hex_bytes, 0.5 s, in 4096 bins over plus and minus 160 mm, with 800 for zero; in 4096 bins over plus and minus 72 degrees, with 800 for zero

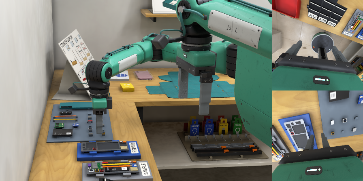R -121 589 1481, 0 100 1, -11 -1 99, 26. L 134 317 974, 0 100 0, -28 0 96, 110. Camera 649, 0 29 96, 100 -1 0

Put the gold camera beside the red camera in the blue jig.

76AAE693A800800800C2F801800800800800800000
